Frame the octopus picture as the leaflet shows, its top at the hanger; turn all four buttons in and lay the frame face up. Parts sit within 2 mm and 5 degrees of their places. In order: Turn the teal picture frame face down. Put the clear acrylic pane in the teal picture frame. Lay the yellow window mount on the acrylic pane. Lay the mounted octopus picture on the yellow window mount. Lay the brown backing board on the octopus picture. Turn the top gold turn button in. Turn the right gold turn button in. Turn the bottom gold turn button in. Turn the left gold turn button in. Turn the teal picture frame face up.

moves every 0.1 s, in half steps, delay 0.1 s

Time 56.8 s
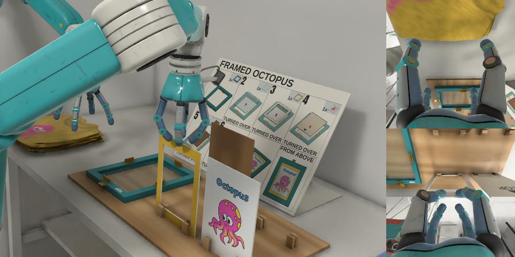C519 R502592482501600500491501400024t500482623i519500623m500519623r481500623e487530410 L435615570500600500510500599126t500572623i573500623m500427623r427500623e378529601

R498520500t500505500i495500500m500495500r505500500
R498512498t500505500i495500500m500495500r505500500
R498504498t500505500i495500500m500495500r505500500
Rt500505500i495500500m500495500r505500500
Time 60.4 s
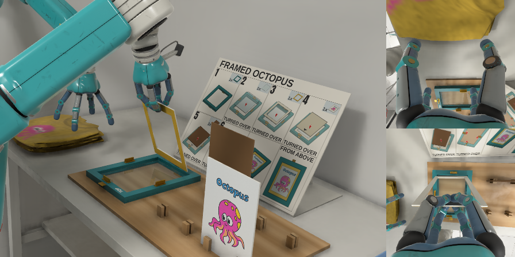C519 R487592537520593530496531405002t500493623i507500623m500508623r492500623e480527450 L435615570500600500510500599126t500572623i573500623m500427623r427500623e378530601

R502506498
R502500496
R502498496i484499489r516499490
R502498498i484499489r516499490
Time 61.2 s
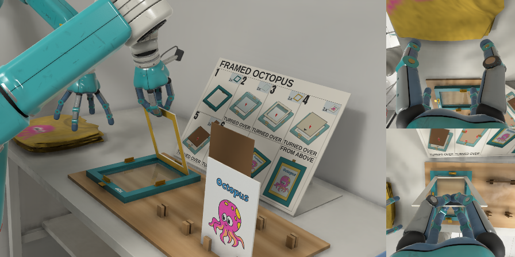C519 R487595539524594526496528404002t500493623i508500623m500508623r491500623e479528454 L435615570500600500510500599126t500572623i573500623m500427623r427500623e378529601

Ri484499490r517499490
Ri484499489m499484490r516498490
R500498500i484498489m499484490r516498490
Ri484498489m499484490r516498490
R498498498t500509495i488499493m499488493r513499493
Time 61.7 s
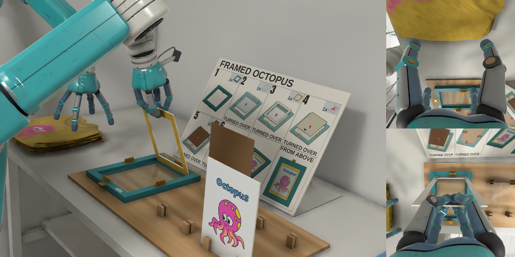C519 R486596540525593525496527404002t500493623i508500623m500508623r492500623e478528456 L435615570500600500510500599126t500572623i573500623m500427623r427500623e378529601

R492500494498500500500t500503499i496500498m500496498r504500498
R484502489498498500500t500499500i501500500m500501500r499500500
R473512479500494498500t500498500i502500500m500502500r498500500
R467522471500492498500t500497500i503500500m500503500r497500500
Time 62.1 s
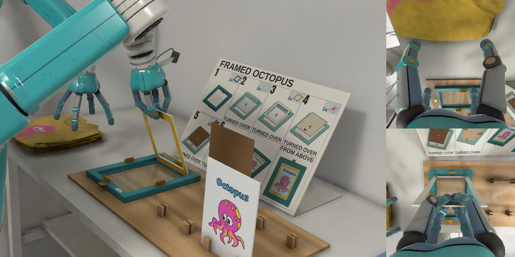C519 R483597537525593525498527404006t500491624i509500623m500510624r490500624e478527454 L435615570500600500510500599126t500572623i573500623m500427623r427500623e378529601

R461534466498494498500t500496500i504500500m500504500r496500500
R459542466498496498500t500486499i513500499m500512499r488500499
R461548468t500478498i520500500m500522498r481500499e494494500
R465554469t500475499i524500500m500525499r477500499e494498508
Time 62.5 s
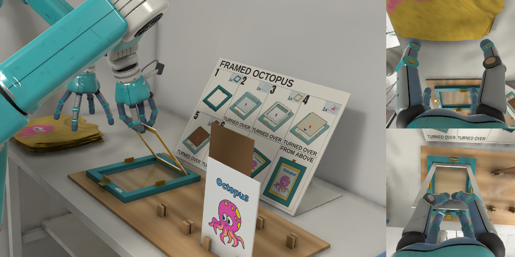C519 R475607530525593525502526403027t500479623i519500622m500520623r481500623e477525453 L435615570500600500510500599126t500572623i573500623m500427623r427500623e378530601

R469556473t500484500m500518500r482500500e499506514
R473556479m500509501e501512518
R481552485e503516518
R486546489e501516520
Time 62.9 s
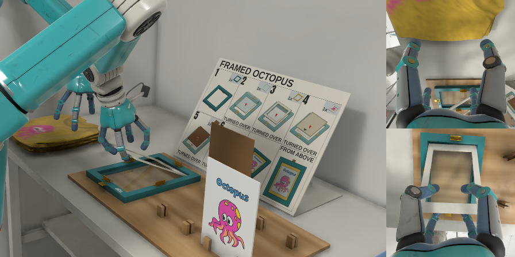C519 R469620526525593525502526403060t500463623i536500623m500537623r464500623e477528457 L435615570500600500510500599126t500572623i573500623m500427623r427500623e378530601

R490538490e503514516
R492530492e503514514
R494524494e502512512
R496516498e500508510
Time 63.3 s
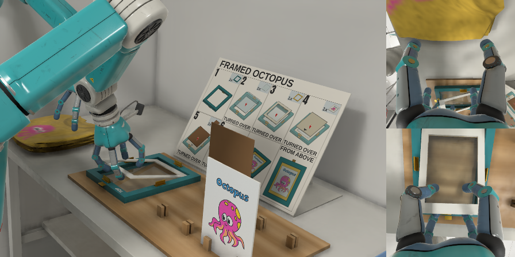C519 R468627524525593525501526403061t500463623i537500623m500537623r463500623e478531460 L435615570500600500510500599126t500572623i573500623m500427623r427500623e378529601

R494506504e498506510
R494500510e496504510
R496498512e496504508
R498496508e498502504
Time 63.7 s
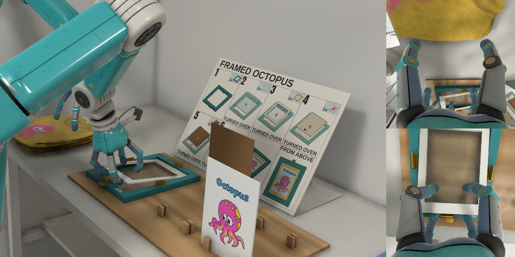C519 R467629526525593525501526403061t500463623i537500623m500537623r463500623e477532462 L435615570500600500510500599126t500572623i573500623m500427623r427500623e378530601

R496496502e498500502
R492496496e498496500
R488498490e500496498
R487496486e498494498
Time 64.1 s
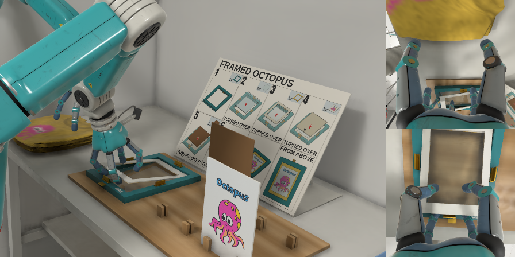C519 R466629526525593525501526403061t500463623i537500623m500537623r463500623e477531462 L435615570500600500510500599126t500572623i573500623m500427623r427500623e378529601

R485494487e496490496
R486486489
R490468492
R496450496
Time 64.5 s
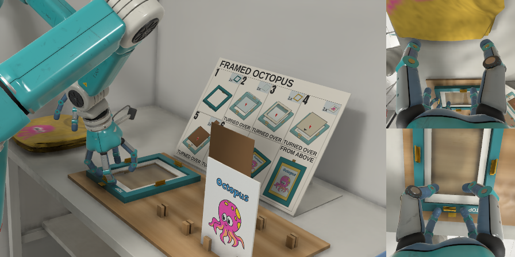C519 R463627523525593525502526403061t500463623i537500623m500537623r463500623e475528460 L435615570500600500510500599126t500572623i573500623m500427623r427500623e378529601

R498450500
R498462500
R500476500
hold
